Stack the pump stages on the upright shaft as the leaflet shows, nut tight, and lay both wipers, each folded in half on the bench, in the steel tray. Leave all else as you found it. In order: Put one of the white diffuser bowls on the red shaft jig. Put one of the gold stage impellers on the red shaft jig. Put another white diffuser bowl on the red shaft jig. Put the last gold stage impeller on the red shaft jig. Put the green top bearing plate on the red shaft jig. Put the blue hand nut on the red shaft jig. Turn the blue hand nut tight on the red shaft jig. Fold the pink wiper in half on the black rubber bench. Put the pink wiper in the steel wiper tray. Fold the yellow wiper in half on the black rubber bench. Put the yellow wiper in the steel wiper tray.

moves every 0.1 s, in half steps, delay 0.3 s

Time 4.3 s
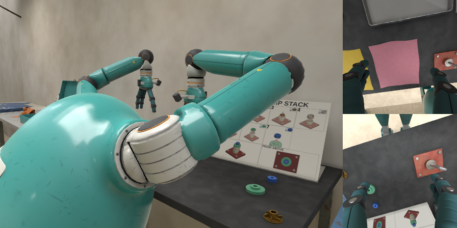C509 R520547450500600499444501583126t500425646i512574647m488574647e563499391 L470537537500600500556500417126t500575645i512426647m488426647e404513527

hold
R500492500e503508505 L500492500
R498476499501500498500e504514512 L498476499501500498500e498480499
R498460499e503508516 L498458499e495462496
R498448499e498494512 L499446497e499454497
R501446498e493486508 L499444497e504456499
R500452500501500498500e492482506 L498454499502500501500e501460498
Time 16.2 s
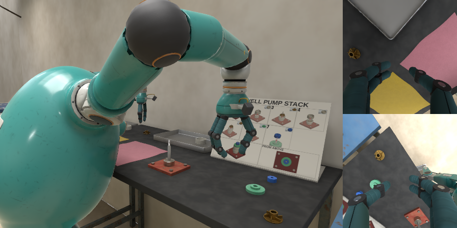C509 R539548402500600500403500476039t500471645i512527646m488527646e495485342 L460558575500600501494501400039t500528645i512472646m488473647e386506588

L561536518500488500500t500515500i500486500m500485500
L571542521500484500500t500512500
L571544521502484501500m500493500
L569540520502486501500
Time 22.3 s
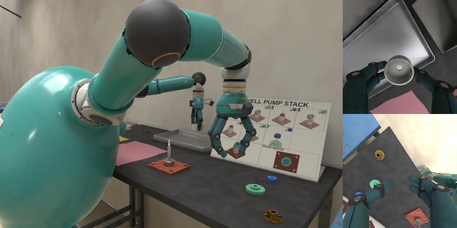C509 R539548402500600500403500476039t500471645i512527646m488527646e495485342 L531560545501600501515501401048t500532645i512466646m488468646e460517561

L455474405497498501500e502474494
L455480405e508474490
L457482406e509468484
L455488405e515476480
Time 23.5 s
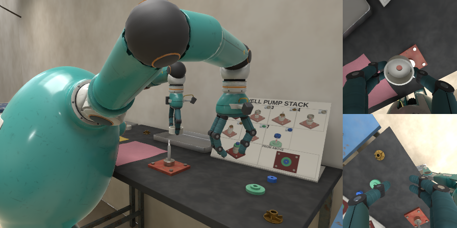C509 R539548402500600500403500476039t500471645i512527646m488527646e495486342 L501552482500600501516501401048t500532645i512466646m488468646e468505549

L496500492497500501500
hold
hold
L497518501
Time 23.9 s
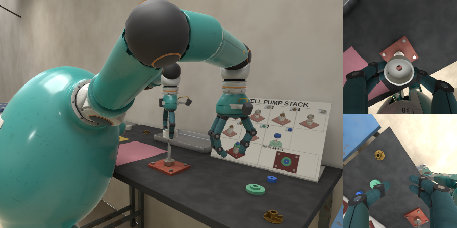C509 R539548402500600500403500476039t500471645i512527646m488527646e495485342 L499553476500600500516500401048t500532645i512466646m488468646e470505544

L495534503
L497540503
L499540502
L500546500
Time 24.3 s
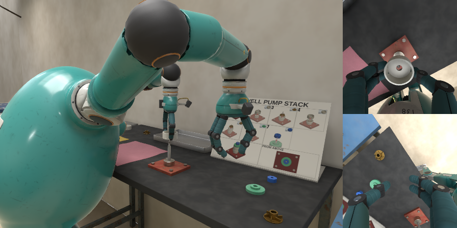C509 R539548402500600500403500476039t500471645i512527646m488527646e495486342 L498557477500600500516500401048t500532645i512466646m488468646e470508545

L498552499
L499560502
L499560502
L500550500
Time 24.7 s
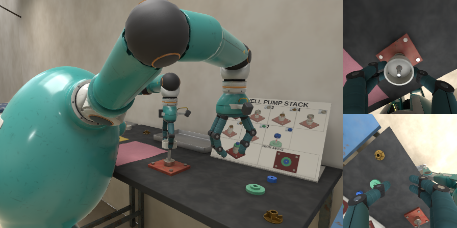C509 R539548402500600500403500476039t500471645i512527646m488527646e495485342 L498566477500600500516500401048t500532645i512466646m488468646e470513546

L500534500
L500516500
hold
L500508500500502500500
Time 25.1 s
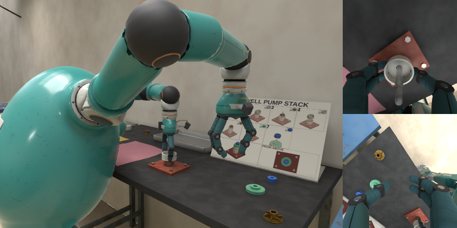C509 R539548402500600500403500476039t500471645i512527646m488527646e495485342 L498577477500600500516500401048t500532645i512466646m488468646e470519546

hold
hold
L500508500500498500500t500475492i500523494m500520495
Lt500491498i500508499m500507499
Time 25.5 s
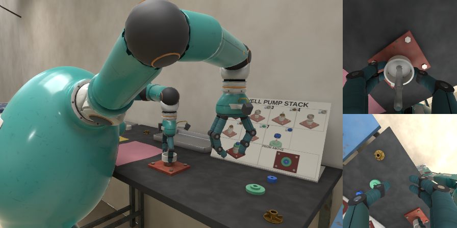C509 R539548402500600500403500476039t500471645i512527646m488527646e495485342 L498577477500600500515500401048t500532645i512466646m488468646e470519546

Lt500501500i500499500m500499500
L500502500t500502500i500498500m500498500
L500478500t500503500i500497500m500497500
L500446500t500504500i500496500m500496500
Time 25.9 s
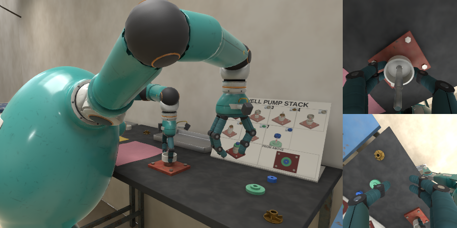C509 R539548402500600500403500476039t500471645i512527646m488527646e495486342 L498577477500600501516501401051t500534645i512465646m488467646e470519546

L500416500t500509500i500492500m500492500
L501404504i500495500
L496412526
L487434553
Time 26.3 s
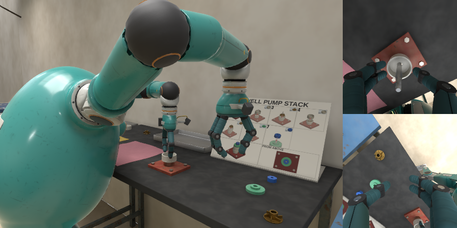C509 R539548402500600500403500476039t500471645i512527646m488527646e495486342 L498564477500600500516500401063t500540645i512459646m488461646e470513546

L480464580
L477488596499500502500t500500501
L475502603
L475506603
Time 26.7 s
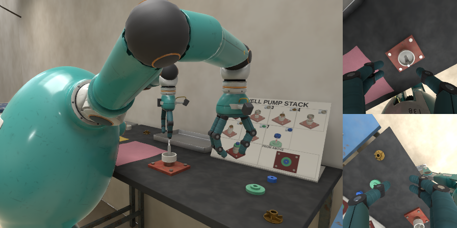C509 R539548402500600500403500476039t500471645i512527646m488527646e495485342 L495552490501600500516500401069t500544645i512458646m488458646e464506554

L475512603
L475516601m500500501
L475518601
L475518601
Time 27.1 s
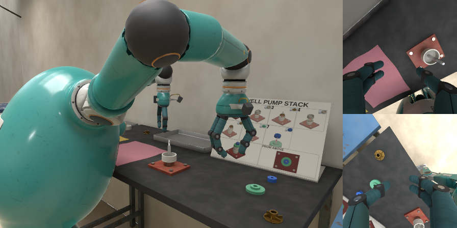C509 R539548402500600500403500476039t500471645i512527646m488527646e495485342 L490554513500600500516500401069t500544646i512458646m488458646e449508571

L475520601e414502545
L475520601500500500500
L475520601
L475520601
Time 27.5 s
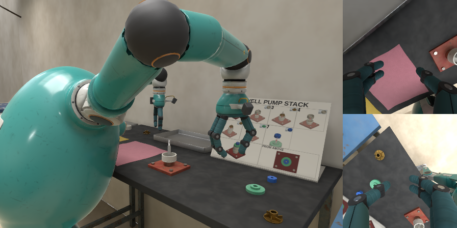C509 R539548402500600500403500476039t500471645i512527646m488527646e495485342 L485557532500600500516500401069t500544646i512458646m488458647e431510582

L475520603
L475520603
L475520601
L475520601
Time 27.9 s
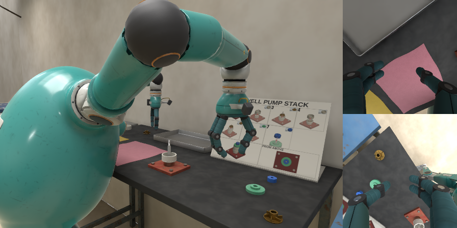C509 R539548402500600500403500476039t500471645i512527646m488527646e495485342 L478562557500600500516500401069t500544646i512458646m488458647e413511588

L475520603
L475518601
L475520603
L475520601e471494499
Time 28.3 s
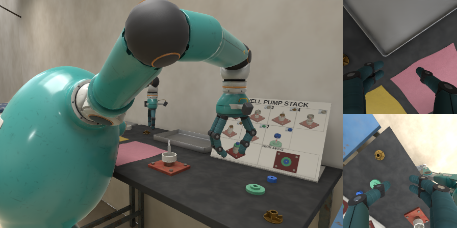C509 R539548402500600500403500476039t500471645i512527646m488527646e495485342 L473566579500600500516500401069t500544646i512458646m488458647e400511589

L475520601e484494499
L475518603
L473522601
L475520597
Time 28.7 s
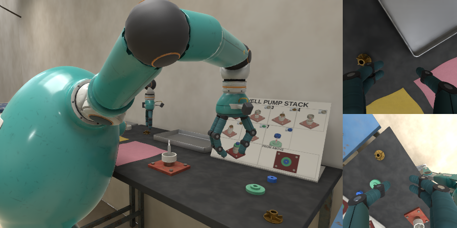C509 R539548402500600500403500476039t500471645i512527646m488527646e495485342 L467570601500600500516500401069t500544646i512458646m488458647e394510589

L480514580502498501500
L485510558
L492506531502500501500
hold
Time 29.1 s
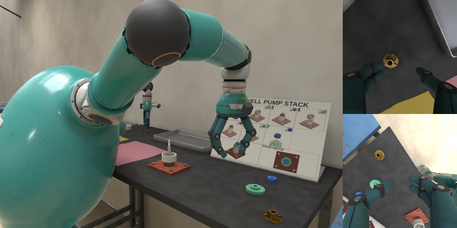C509 R539548402500600500403500476039t500471645i512527646m488527646e495485342 L463574618500600499517499401069t500544646i512458646m488458647e394512589

hold
hold
L499508497500488500500t500496500i500504501m500504500
L497518497500476500500t500488500i500512501m500512500
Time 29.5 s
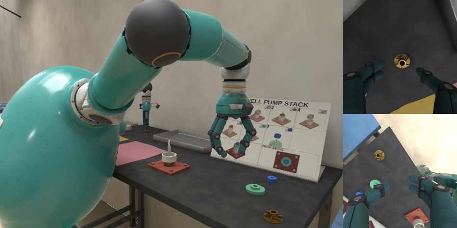C509 R539548402500600500403500476039t500471645i512527646m488527646e495485342 L462575622500600500516500401069t500544646i512458646m488458647e395513589

L496524494500470500500i500512500
L496526494500470500500t500495499i500504499m500504499
L496530494500476500500t500484496i500513497m500513497
L497534497500486500500t500495499i500503499m500504499
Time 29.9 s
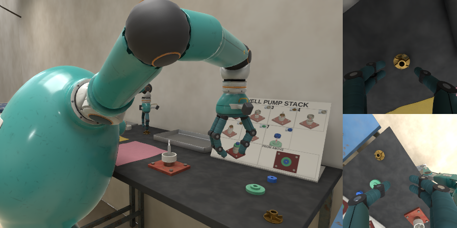C509 R539548402500600500403500476039t500471645i512527646m488527646e495485342 L461578621500600500530500405051t500535646i512466647m488466647e394514589

L498528499t500488497i500510498m500510498
L500520500t500506502i500497502m500496502
Li500496501m500496501
Lt500510503
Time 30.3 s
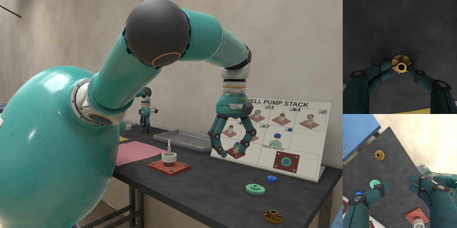C509 R539548402500600500403500476039t500471645i512527646m488527646e495485342 L461585620500600500542500409031t500524643i512475645m488475645e394516589

Lt500508502i500495501m500496501
Li500496501
Lt500507501m500497501
Li500497501
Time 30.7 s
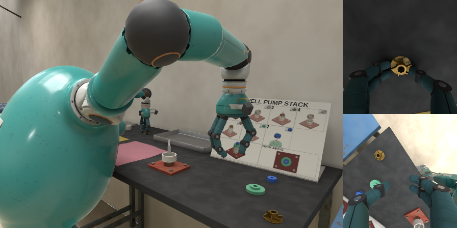C509 R539548402500600500403500476039t500471645i512527646m488527646e495485342 L461585621500600500542500409041t500529645i512472646m488472646e394516589

L500502500i500496501m500497501
Lt500505501m500497501
Lt500503501
Lt500501500i500499500m500499500
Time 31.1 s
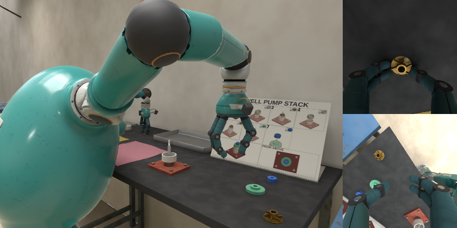C509 R539548402500600500403500476039t500471645i512527646m488527646e495485342 L461584620500600500542500409045t500533646i512471646m488471647e394516589

Lt500495499i500503499m500503499
Lt500491498i500507499m500507499
Lt500485497i500511498m500511498
L498498499t500483495i500513497m500513497
L500478500t500486496i500512497m500512497
L501452498t500488497i500511498m500509498
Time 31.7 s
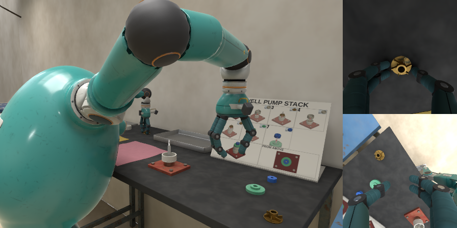C509 R539548402500600500403500476039t500471645i512527646m488527646e495485342 L461585621500600500542500409034t500527644i512475646m488476646e394516589

L504426487
L509414471
L517430442
L522454414
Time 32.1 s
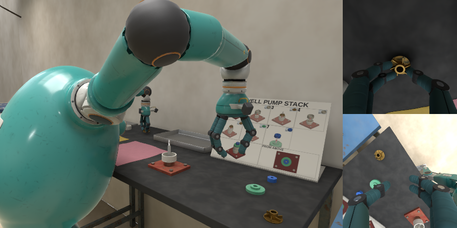C509 R539548402500600500403500476039t500471645i512527646m488527646e495485342 L461576619500600500542500409022t500521644i512476647m488487643e393512589

L524472401
L525478397
L528480395e513490500
L528480395
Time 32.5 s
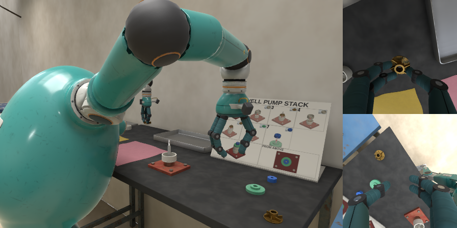C509 R539548402500600500403500476039t500471645i512527646m488527646e495485342 L464565606500600500541500409022t500521644i512476647m488487644e392508589

L525482399
L525480397
L525480397
L528480395
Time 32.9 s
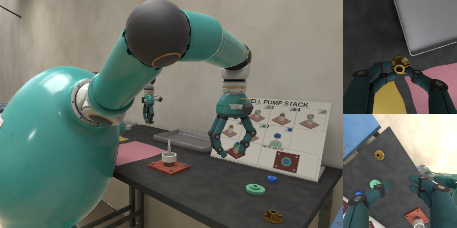C509 R539548402500600500403500476039t500471645i512527646m488527646e495485342 L470560584500600501541501409022t500521644i512476647m488487644e397507589

L527480397
L525482397e569498489
L525482397e573492484
L525482397
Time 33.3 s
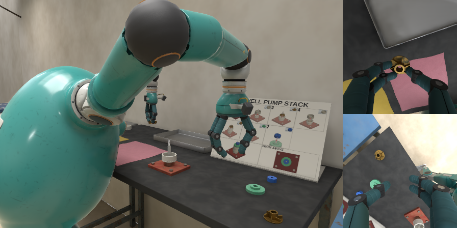C509 R539548402500600500403500476039t500471645i512527646m488527646e495485342 L476556561500600501541501409022t500521644i512476647m488487644e409508588

L526486395
L526492395
L525496397
L525502397
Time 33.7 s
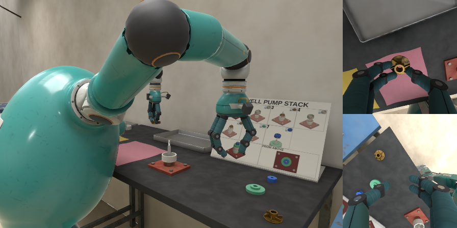C509 R539548402500600500403500476039t500471645i512527646m488527646e495485342 L481552539500600500541501409022t500521644i512476647m488487644e426507584

L526504395
L526504395
L525504397501500498500e577490433
L526504395
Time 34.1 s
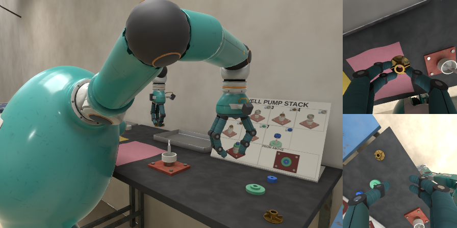C509 R539548402500600500403500476039t500471645i512527646m488527646e495485342 L487552517499600500541500409022t500521644i512476647m488487644e446507573

L526502395
L525502399
L518504420
L513502441
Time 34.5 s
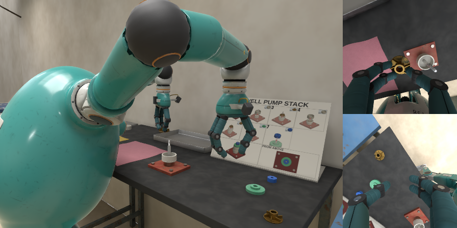C509 R539548402500600500403500476039t500471645i512527646m488527646e495485342 L493553494500600501541501409022t500521644i512476647m488487644e462506557

L508500469
hold
hold
hold
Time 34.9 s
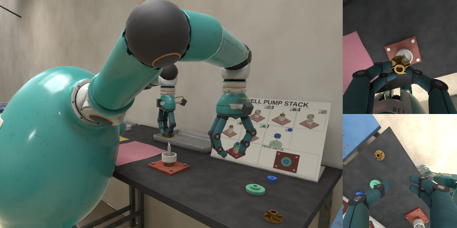C509 R539548402500600500403500476039t500471645i512527646m488527646e495485342 L497553478500600500541501409022t500521644i512476647m488487644e469505546

L500500500
L501502498
L501516496
L502530494
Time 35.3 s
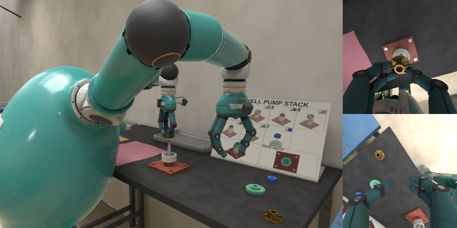C509 R539548402500600500403500476039t500471645i512527646m488527646e495485342 L497553478500600500541500409022t500521644i512476647m488487644e469505546

L500538494
L499540497
L498544499
L500546500
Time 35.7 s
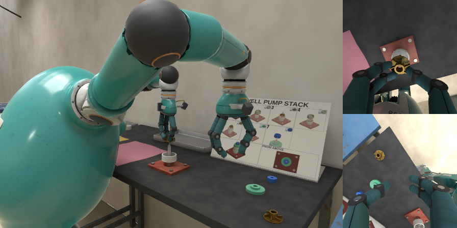C509 R539548402500600500403500476039t500471645i512527646m488527646e495485342 L497559477500600500542500409022t500521644i512476647m488487644e470508546

L500540500
L499530502
L498516499
hold
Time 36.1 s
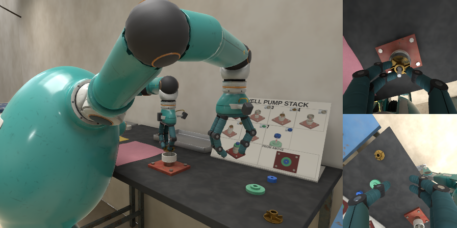C509 R539548402500600500403500476039t500471645i512527646m488527646e495485342 L497569477500600500542500409022t500521644i512476647m488487644e470514546

hold
hold
L500500500500498500500t500493497i500510496m500499500
L500494500t500505500i500499499m500488502
L500470500500498500500t500518502i500486500m500475503
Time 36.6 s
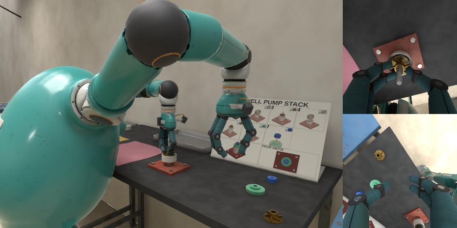C509 R539548402500600500403500476039t500471645i512527646m488527646e495485342 L497570477500600500542500409022t500521644i512476647m488487644e470515546

L499442502t500522502i500482501m500473503
L496420513t500518501i500483500
L490414530500502500500i500491500
L476444561500504500500
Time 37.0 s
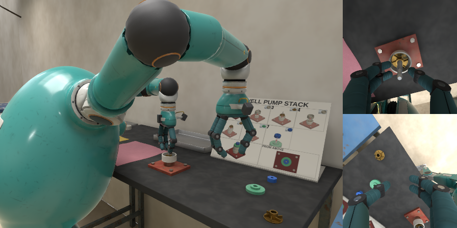C509 R539548402500600500403500476039t500471645i512527646m488527646e495485342 L497562477500600500543500410057t500538646i512463647m488464647e470512546

L463480589499504502500
L458500604499504502500
L458502604499506502500
L458506602
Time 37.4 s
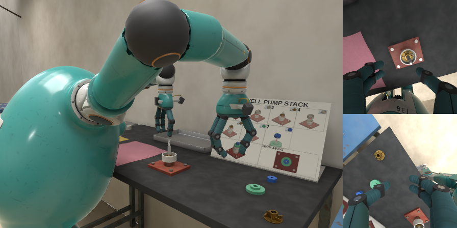C509 R539548402500600500403500476039t500471645i512527646m488527646e495485342 L491552492500600500541500409068t500543645i512458647m488458647e462506557

L458510602502506501500
L458514604502506501500
L459514605500506500500e396502561
L460514603499504502500
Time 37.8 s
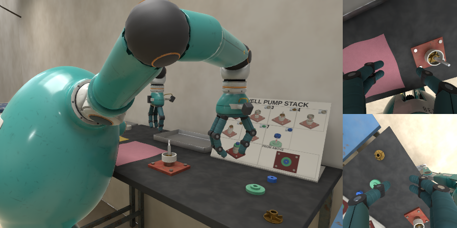C509 R539548402500600500403500476039t500471645i512527646m488527646e495485342 L483553511500600500537500407068t500543645i512458647m488458647e444508574

L458514602499504502500
L458514602500506500500
L458516604
L458516604502504501500
